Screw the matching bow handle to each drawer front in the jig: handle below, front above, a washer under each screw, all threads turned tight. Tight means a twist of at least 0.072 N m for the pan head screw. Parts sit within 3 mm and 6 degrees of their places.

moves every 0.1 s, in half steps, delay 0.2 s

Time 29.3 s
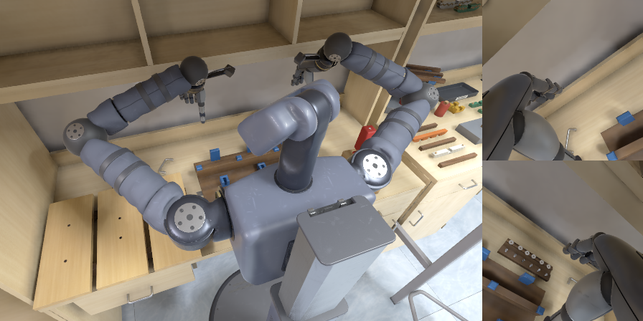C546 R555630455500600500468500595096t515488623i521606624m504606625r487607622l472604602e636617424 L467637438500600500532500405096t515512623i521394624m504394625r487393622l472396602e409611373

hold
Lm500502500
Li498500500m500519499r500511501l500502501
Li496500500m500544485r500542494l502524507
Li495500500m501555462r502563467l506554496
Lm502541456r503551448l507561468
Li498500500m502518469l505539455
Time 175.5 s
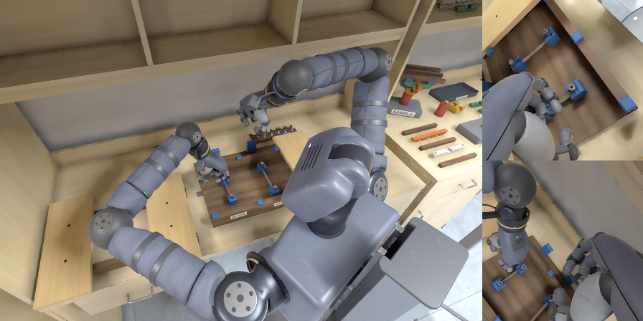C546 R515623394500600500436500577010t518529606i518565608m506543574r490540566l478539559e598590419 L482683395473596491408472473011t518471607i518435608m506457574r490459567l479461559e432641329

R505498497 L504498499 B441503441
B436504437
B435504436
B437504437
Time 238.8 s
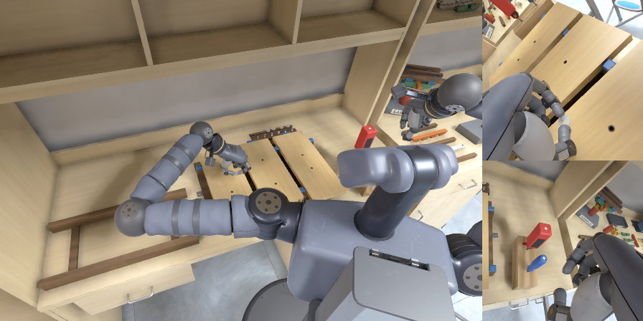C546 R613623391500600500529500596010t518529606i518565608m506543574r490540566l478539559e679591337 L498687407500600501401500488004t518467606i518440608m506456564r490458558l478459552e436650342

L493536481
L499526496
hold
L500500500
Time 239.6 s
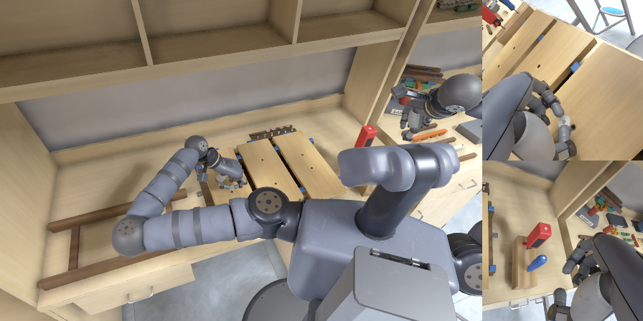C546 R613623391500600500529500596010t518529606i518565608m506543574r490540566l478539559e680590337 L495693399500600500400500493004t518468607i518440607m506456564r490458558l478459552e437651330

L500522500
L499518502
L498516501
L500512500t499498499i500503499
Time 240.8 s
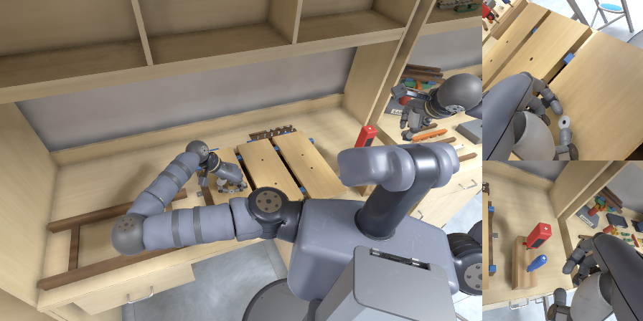C546 R613623391500600500529500596010t518529606i518565608m506543574r490540566l478539559e680590337 L494699399500600500400500493011t518472607i517435608m506457568r490458560l478460554e437650330

Lr500500502l500500503
Lr500500502l500500503
Lm500500501r500500502l500500502
Lr500500502
L500496500
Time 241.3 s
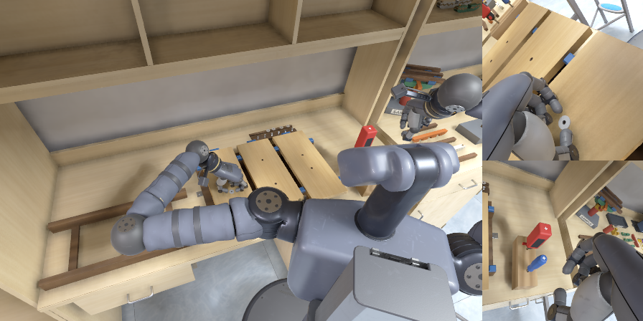C546 R613623391500600500529500596010t518529606i518565608m506543574r490540566l478539559e680590337 L494699399500600500400500493012t518473607i517434608m506457573r490459563l478461559e437650330

L500482500r500501501
L503466505t499498499i500501500r500501501
L513460527500496500500
L522462554500492500500
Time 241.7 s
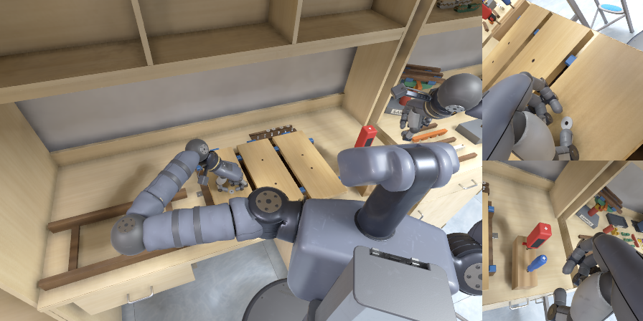C546 R613623391500600500529500596010t518529606i518565608m506543574r490540566l478539559e680590337 L494697399500600500400500493012t518473607i517434608m506457574r490459565l478461559e437650330

L532478584500488500500r500500501
L541492603500486500500
L545500609500484500500
L545500609502482501500
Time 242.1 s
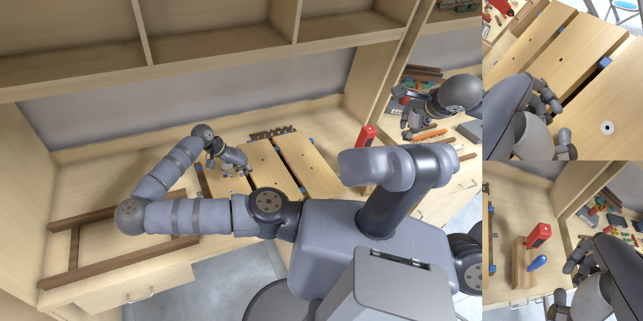C546 R613623391500600500529500596010t518529606i518565608m506543574r490540566l478539559e680590337 L500691413500600500401500487010t517471606i518435608m507457574r490460566l478461559e436649342

L543500608502482501500
L543500610502484501500
L542502612502484501500
L543502610502484501500
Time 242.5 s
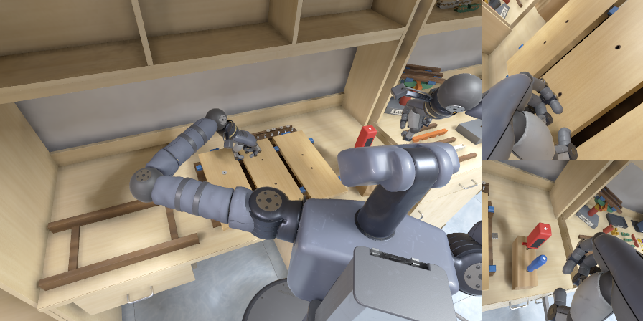C546 R613623391500600500529500596010t518529606i518565608m506543574r490540566l478539559e680590337 L509690436500600499403499475010t517471606i518435608m507457574r490459566l478461559e439647366

Re500502500 L545504611502484499500e549498589
L543508610502482501500
L543512610502482501500
L542520608502484501500
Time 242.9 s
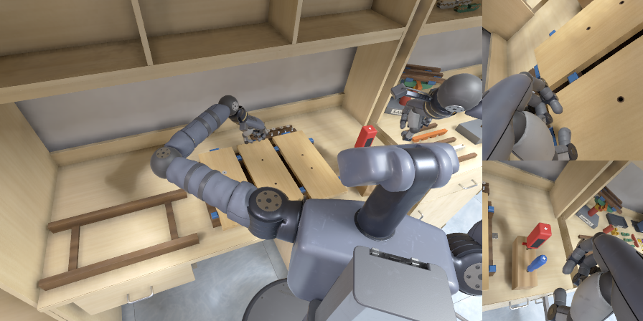C546 R613623391500600500529500596010t518529606i518565608m506543574r490540566l478539559e680590337 L519691459500600499407500464010t517471606i518435608m507457574r490459566l478461559e448648387

L542528608502484501500
L540536605502484501500e575506570
L537546600502484501500e581510565
L533550593504486501500e583516559
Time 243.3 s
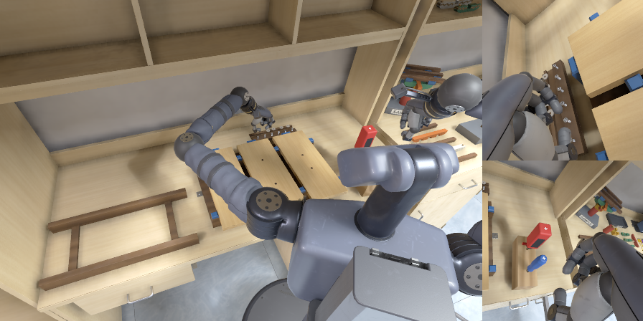C546 R613623391500600500529500596010t518529606i518565608m506543574r490540566l478539559e680590337 L528696482500600499412500453010t517471606i518435608m507457574r490459566l478461559e462649404

L526548574504488501500
L520538554502492501500
L509522528502496501500
L502508509
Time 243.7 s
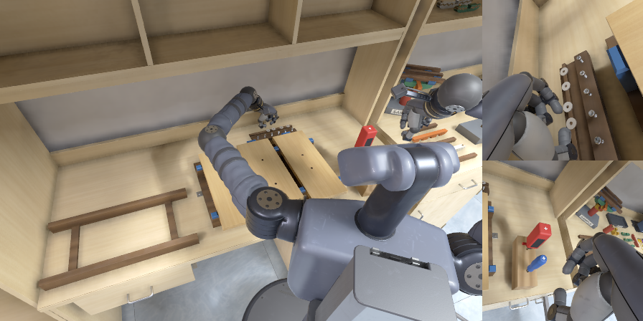C546 R613623391500600500529500596010t518529606i518565608m506543574r490540566l478539559e680590337 L535706501500600499417500445010t517471606i518435608m507457574r490459566l478461559e482653418

hold
hold
hold
L500502500
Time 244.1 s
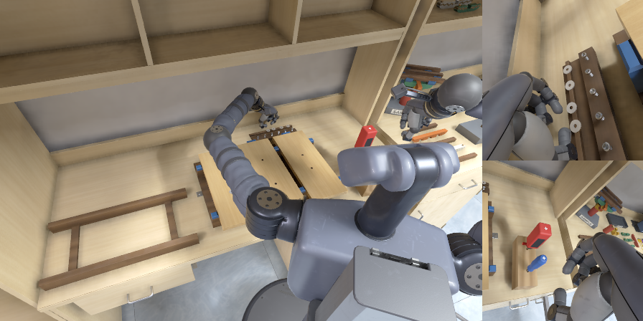C546 R613623391500600500529500596010t518529606i518565608m506543574r490540566l478539559e680590337 L535707502500600500417500444010t517471606i518435608m507457574r490459566l478461559e483653418

L499514498500498500500
L497526495
L497526495
L499522498
L501518498
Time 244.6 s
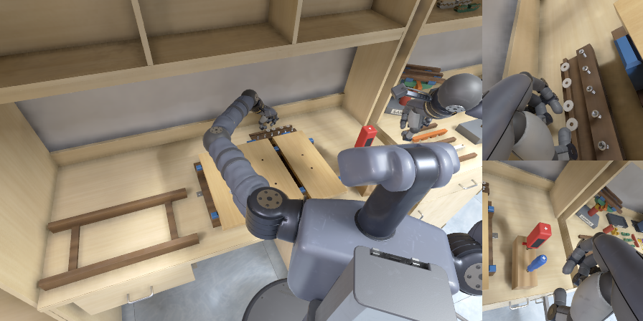C546 R613623391500600500529500596010t518529606i518565608m506543574r490540566l478539559e680590337 L535711501500600500418500443010t517471606i518435608m507457574r490459566l478461559e482655418

L500516500
L500510500
hold
hold
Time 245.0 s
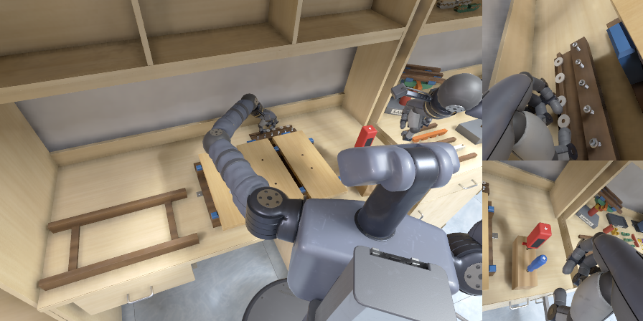C546 R613623391500600500529500596010t518529606i518565608m506543574r490540566l478539559e680590337 L535714501500600500418500443010t517471606i518435608m507457574r490459566l478461559e482657418

Lt500497500i500504500
Lt501496500
Li501504500
Lt500497500i500504500
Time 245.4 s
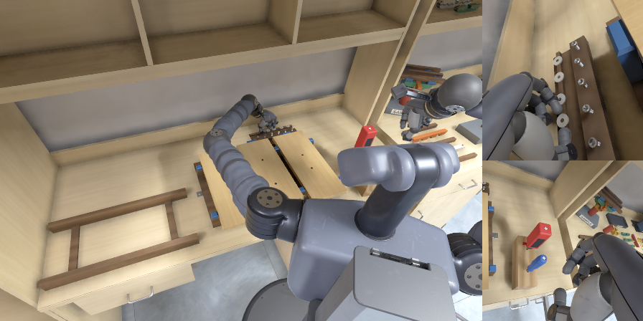C546 R613623391500600500529500596010t518529606i518565608m506543574r490540566l478539559e680590337 L535714501500600500418500443009t517470606i518436607m507457574r490459566l478461559e482657418

Li501504500
Lt500502500i500501500
Lt500499498i500502498m500500498r500500498l501499499
Lt501498498i500502498m500500497r500500497l501500497
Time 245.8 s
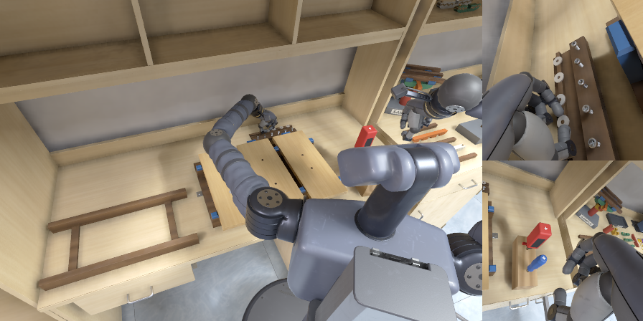C546 R613623391500600500529500596010t518529606i518565608m506543574r490540566l478539559e680590337 L535714501500600500418500443004t517467607i518440608m507457574r490459566l478461559e482657418

Lt501496499i501504499m500500497l501500497
Lt500497499m500500497r500500497l500500497
Lm500500497r500500497
Lm500500497l500499498
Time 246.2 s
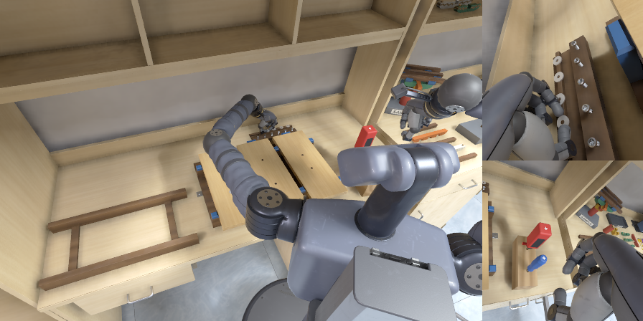C546 R613623391500600500529500596010t518529606i518565608m506543574r490540566l478539559e680590337 L535715501500600500418500443004t518467606i518440607m507457571r490460564l479461557e482657418

Lm500500497r500500497l501499498
L500500500
L500490500m500499497r500499498l500499498
L500478500
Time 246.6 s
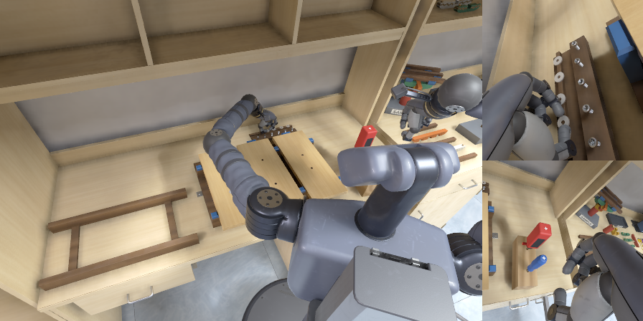C546 R613623391500600500529500596010t518529606i518565608m506543574r490540566l478539559e680590337 L535714501500600500418500443004t518468606i519440608m507457567r490460560l479460554e482657418

L500466500
L499460496r500499499
L497450480500504500500
L495446461500510500500e463470483
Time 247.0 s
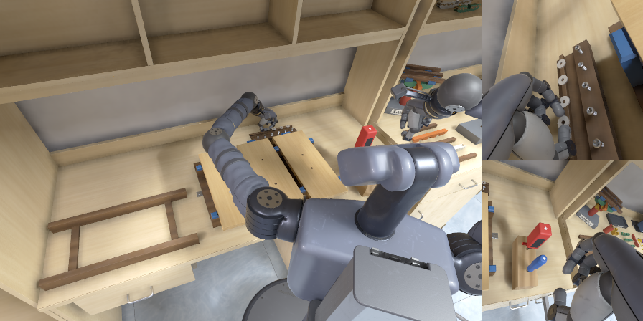C546 R613623391500600500529500596010t518529606i518565608m506543574r490540566l478539559e680590337 L535710501500600500418500443005t518468606i519440608m507456565r490459559l478459552e481654418

L487452430500518500500e439472466
L483464401500524500500e425482451
L480472388498528499500e423492442
L480474388498528499500e431492443
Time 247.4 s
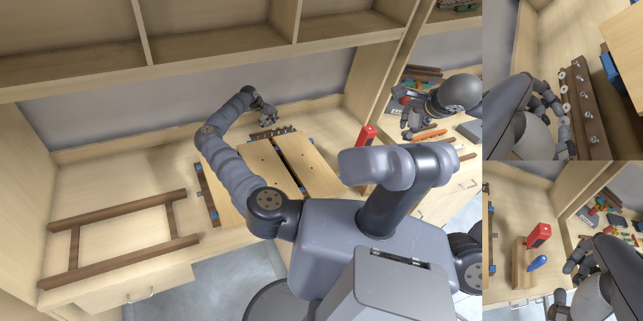C546 R613623391500600500529500596010t518529606i518565608m506543574r490540566l478539559e680590337 L533700490500600500413500451005t518468607i519440608m507456565r490458558l478459552e469649410

L482476389498528499500
L482474389498528499500
L481474386498528499500
L482474389498528499500
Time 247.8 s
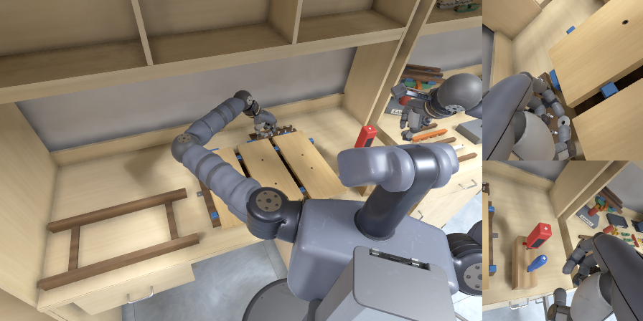C546 R613623391500600500529500596010t518529606i518565608m506543574r490540566l478539559e680590337 L529694466500600501405500470005t518468607i519440608m507456565r490458558l478459552e456648398

L484478397498526499500
L485486414498522501500
L491510445498516501500
L497530474
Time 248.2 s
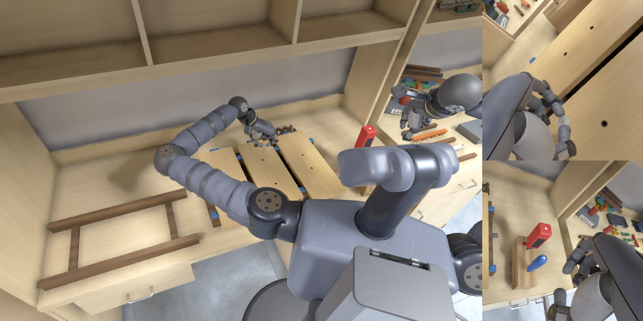C546 R613623391500600500529500596010t518529606i518565608m506543574r490540566l478539559e680590337 L526689446500600501401500486005t518468607i519440608m507456565r490458558l478459552e449648388

L498528493
hold
L500500500
hold
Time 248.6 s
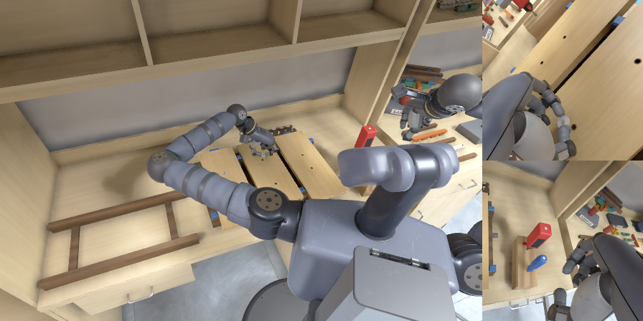C546 R613623391500600500529500596010t518529606i518565608m506543574r490540566l478539559e680590337 L524693439500600500400500493005t518468607i519440608m507456565r490458558l478459552e446649384

hold
hold
L500512500
L500522500
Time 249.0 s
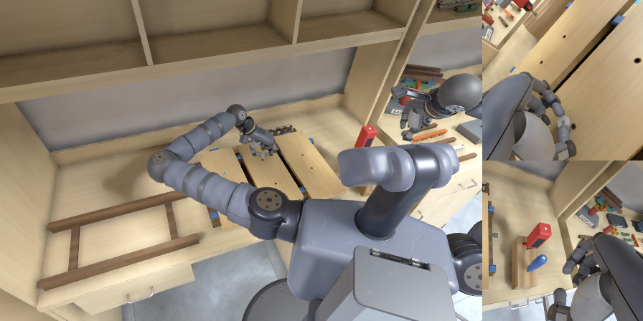C546 R613623391500600500529500596010t518529606i518565608m506543574r490540566l478539559e680590337 L525693439500600500400500493005t518468607i519440608m507456565r490458558l478459552e446649384

L500524500502500499500
L500520500
L500518500
L500514500t500498499i500503499
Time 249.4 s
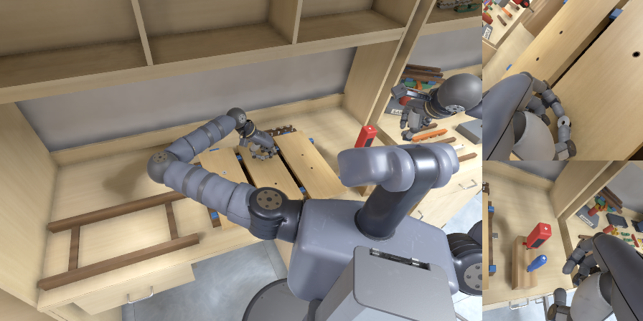C546 R613623391500600500529500596010t518529606i518565608m506543574r490540566l478539559e680590337 L525697439500600500400500493005t518468607i519440608m507456565r490458558l478459552e446649383

Lt500499500i500501500
L500502500t500501500i500499500
Lt500503500i500497500
Lt500504500i500496500
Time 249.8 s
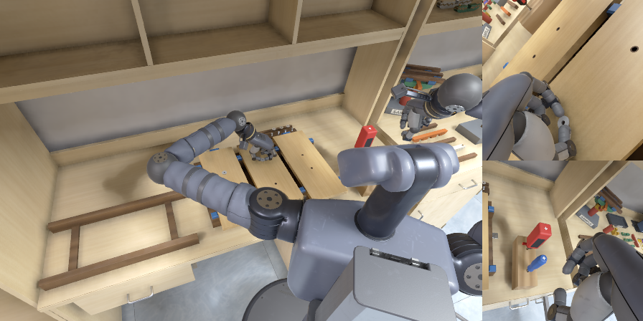C546 R613623391500600500529500596010t518529606i518565608m506543574r490540566l478539559e680590337 L525699439500600501400500493005t518468607i518440608m507456565r490458558l478459552e446650383

Lt500505500i500495500
hold
Li500497500
Li499498500
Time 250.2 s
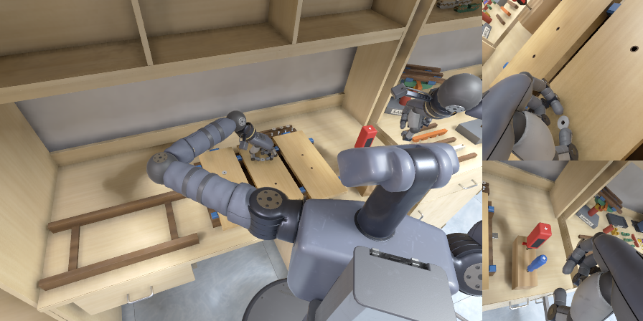C546 R613623391500600500529500596010t518529606i518565608m506543574r490540566l478539559e680590337 L525700439500600501400500493011t518472606i519436607m507456565r490458558l478459552e446650383

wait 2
L500484500i500499501
L501468504t499499500i499499501m500501510r500502508l500502507
L508458523500496500500t500497499i500502499m500501509r500502507
Re501500498 L515460548500490500500t500495498i500504498m500500503r500500503l500501503e521488535
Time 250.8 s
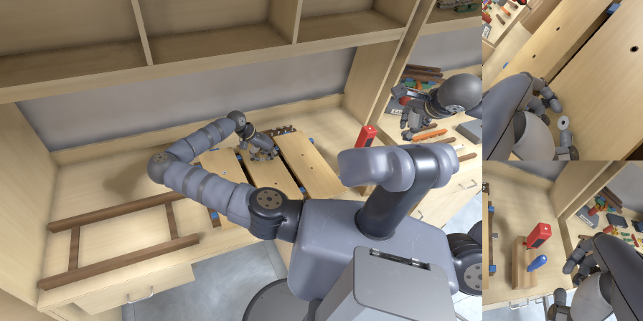C546 R613623391500600500529500596010t518529606i518565608m506543574r490540566l478539559e680590337 L525699439500600501400500493014t518474606i518434608m507456565r490458558l478459552e446649383

L523474578498482499500t500499500i500501500m500499502r500500502l501500502
L529490600500476500500t500498500i500502500m499500500r499500500l501500500
L533500609500474500500t500501501i500499501m500500503r500500502l500500502
L532502611500474500500l500500501
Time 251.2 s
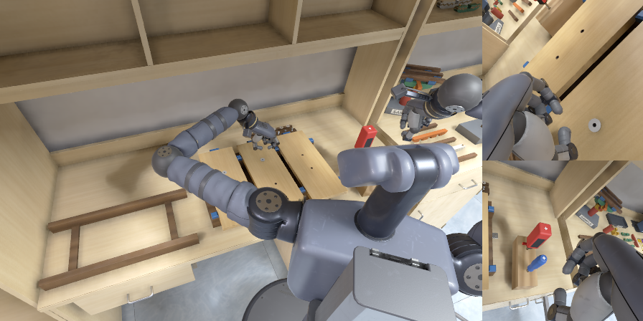C546 R613623391500600500529500596010t518529606i518565608m506543574r490540566l478539559e680590337 L527691448500600500401500486009t517470605i518436607m507456571r490459564l478461558e450648390

L533504609500474500500e563496562
L533508609502474501500e568494561
L531518609502474501500
L529532606502474501500
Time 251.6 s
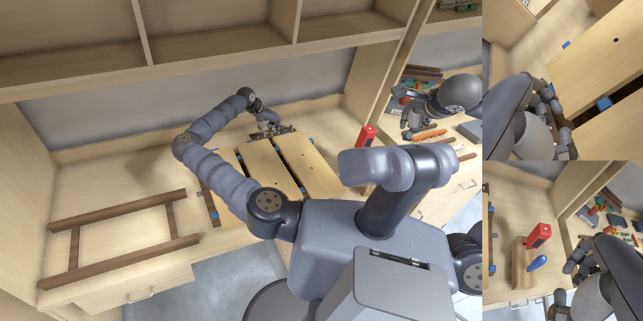C546 R613623391500600500529500596010t518529606i518565608m506543574r490540566l478539559e680590337 L534691472501600499405500468010t517471606i518435608m507457574r490459566l479461560e462647404

L528548598502476501500
L524560588502480501500
L520560568502484501500
L513552548502488501500
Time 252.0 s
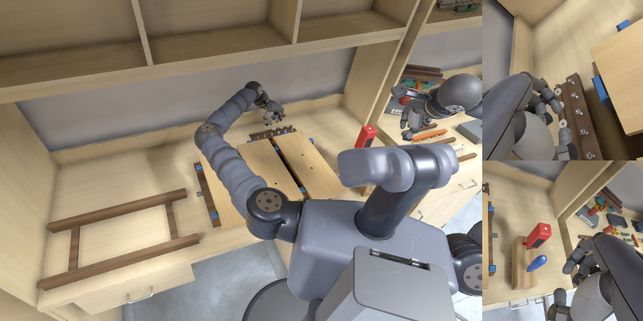C546 R613623391500600500529500596010t518529606i518565608m506543574r490540566l478539559e679590337 L541698496500600499414500450010t517471606i518435608m507457574r490459566l479461560e483651419

L507530525
L502510509
hold
hold
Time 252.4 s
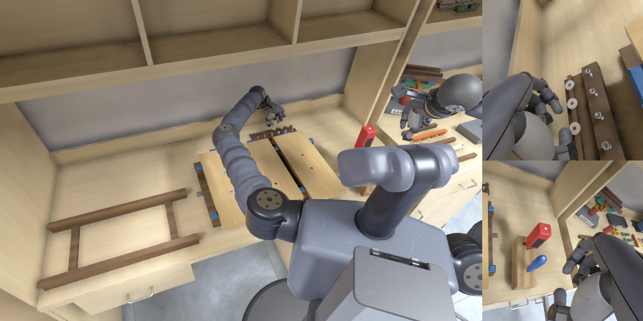C546 R613623391500600500529500596010t518529606i518565608m506543574r490540566l478539559e679590337 L544707505500600499417500444010t517471606i518435608m507457574r490459566l479461560e490654421

L497514497e496500499
L493528494e492504498
L493530494499498502500
L495522496
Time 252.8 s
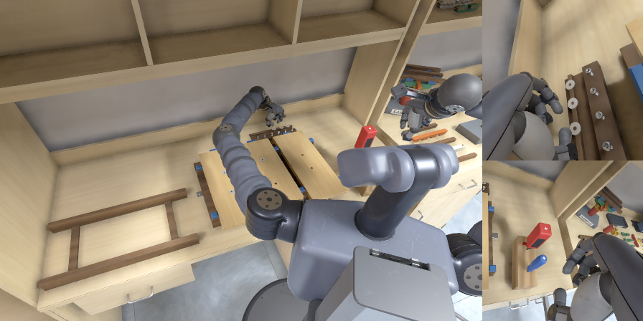C546 R613623391500600500529500596010t518529606i518565608m506543574r490540566l478539559e680590337 L543708505500600500417500444010t517471606i518435608m507457574r490459566l479461560e490654421

L498516499
L500516500
hold
L500504500
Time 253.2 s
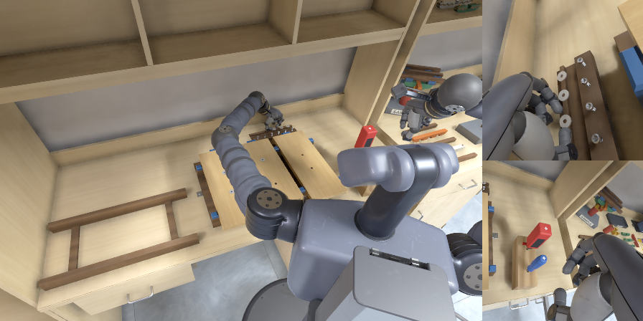C546 R613623391500600500529500596010t518529606i518565608m506543574r490540566l478539559e680590337 L542713504499600500418499443010t517471606i518435608m507457574r490459566l479461560e489656421

Lt500496500i500504500
Lt500495500
Li500504500
Li500504501
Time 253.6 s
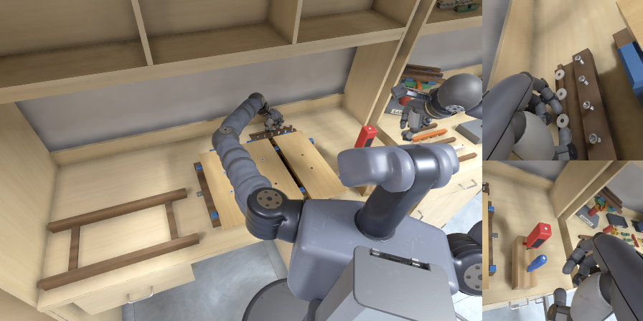C546 R613623391500600500529500596010t518529606i518565608m506543574r490540566l478539559e680590337 L542714504500600500418500443009t517470606i518436607m507457574r490459566l479461560e489657421

Lt500501500i500500501
Lt500501499i500502499m500500499l500500499
Lt501499498i501503498m500500497r500500497l501500497
Lt501497498i501504498
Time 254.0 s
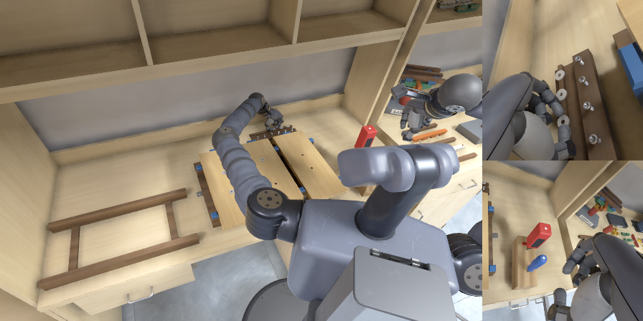C546 R613623391500600500529500596010t518529606i518565608m506543574r490540566l478539559e680590337 L542714504500600500418500443004t517467607i518439608m507457574r490459566l479461560e489657421

Lt500496499m500500497r500500497
Lm500500497r500500497l500500497
Lm500500497
L500500500m500500497r500500497
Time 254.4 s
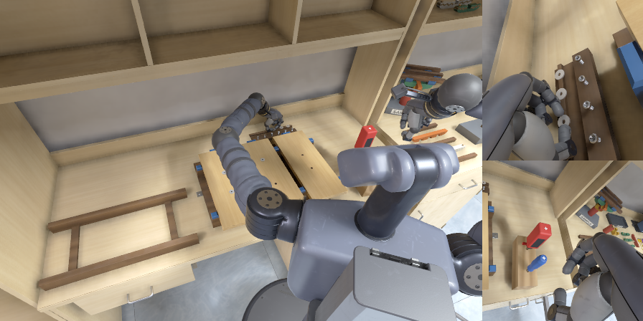C546 R613623391500600500529500596010t518529606i518565608m506543574r490540566l478539559e680590337 L542714504500600500418500443004t518467606i518440607m507456571r490460563l479461557e489657421

L500490500m500500497r500499497l500499498
L500478500
L500468500m500500497
L501464496i500504499m500499498r499499499l500499499
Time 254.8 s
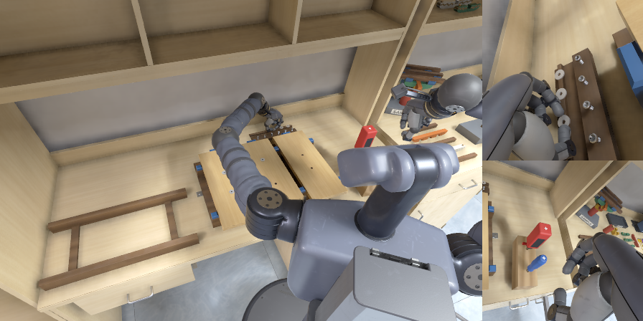C546 R613623391500600500529500596010t518529606i518565608m506543574r490540566l478539559e680590337 L542714504499600500418499443004t518467606i518440607m507456567r491459559l479461554e489656421

L501452484500504500500
L499442466500506500500
L494446436500510500500
L491458408500514500500e419476458
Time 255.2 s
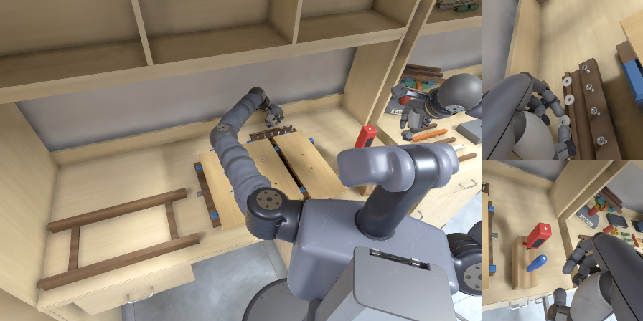C546 R613623391500600500529500596010t518529606i518565608m506543574r490540566l478539559e680590337 L542706503499600500417499444005t518467607i518440608m507456565r490458558l478459552e487653420

L491464393500518500500e419478449
L492468391498518499500e426484447
L492470391498518499500e435490450
L493472390498518499500e440490447
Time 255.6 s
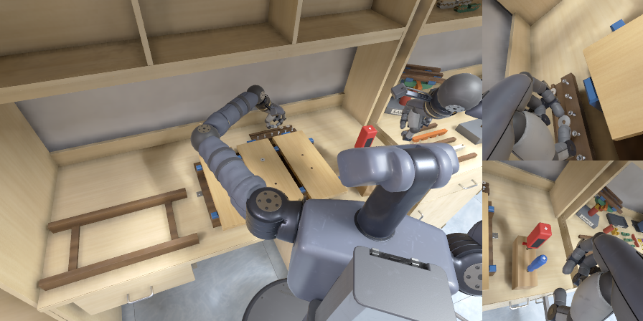C546 R613623391500600500529500596010t518529606i518565608m506543574r490540566l478539559e680590337 L541695483499600501411500453005t518467607i518440608m507455564r490458558l478459552e468647410

L491476389498518499500
L491480387498518499500
L491482387498520499500
L491488387498520499500
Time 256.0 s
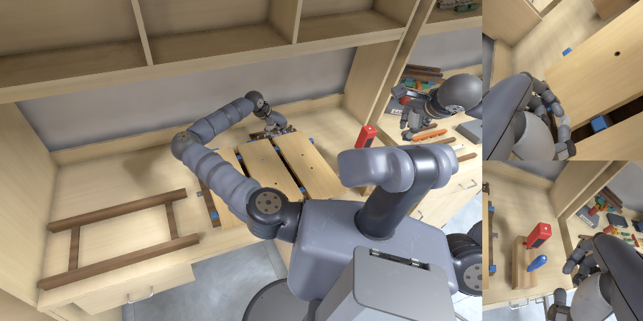C546 R613623391500600500529500596010t518529606i518565608m506543574r490540566l478539559e680591337 L539690462499600501407500463005t518467607i518440608m507455564r490458558l478459552e459646401

L493492388498520499500
L491498387496518499500
L491500387496518499500
L491502389498518499500
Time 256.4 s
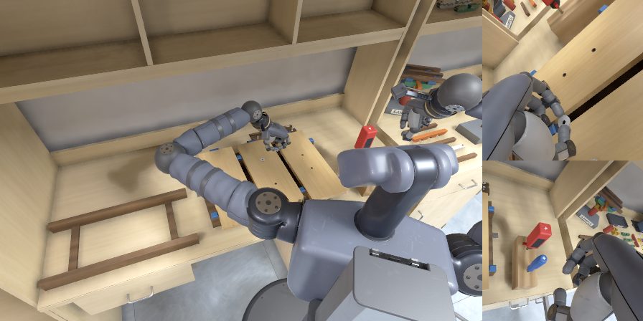C546 R613623391500600500529500596010t518529606i518565608m506543574r490540566l478539559e679591337 L537688439500600501403500477005t518467607i518440608m507455564r490458558l478459552e449647389

L494502398498518499500
L495508417498514499500
L496524449498510499500
L498536477
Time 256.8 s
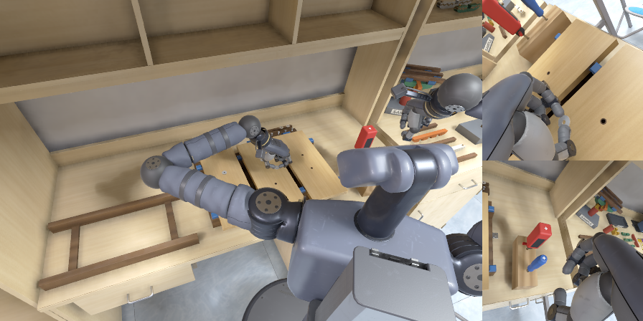C546 R613623391500600500529500596010t518529606i518565608m506543574r490540566l478539559e679591337 L535688415500600501401500489005t518467607i518440608m507455564r490458558l478459552e443648377

L500528494
hold
hold
hold
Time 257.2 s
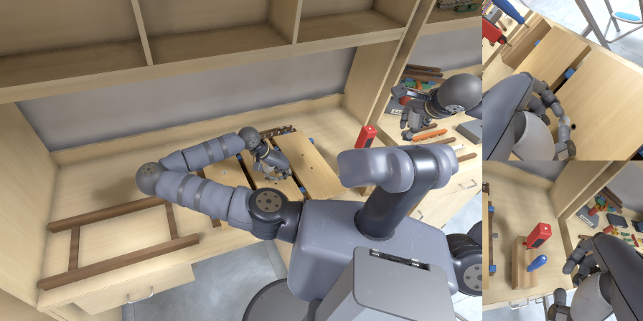C546 R613623391500600500529500596010t518529606i518565608m506543574r490540566l478539559e679591337 L535693408500600500400500494005t518467607i518440608m507455564r490458558l478459552e441648372

L499510502
L499520502499500502500
L499524502
L500520500
L500516500
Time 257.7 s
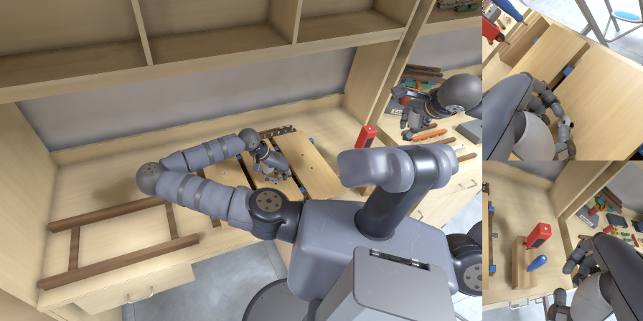C546 R613623391500600500529500596010t518529606i518565608m506543574r490540566l478539559e679591337 L535695409500600500400500493005t518467607i518440608m507455564r490458558l478459552e441649372

L500512500502500501500t500497499i500503499
L500508500t500499500i500501500
Lt500501500i500499500
Lt500503500i500497500
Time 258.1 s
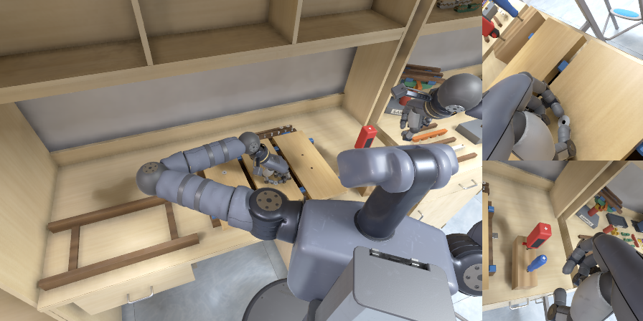C546 R613623391500600500529500596010t518529606i518565608m506543574r490540566l478539559e679591337 L535699409499600500400499494005t517467607i518440608m507455564r490458558l478459552e441649373

Lt500504500i499496500
Lt500505500i499495500
Lt500502500
Lt500501500i500497500
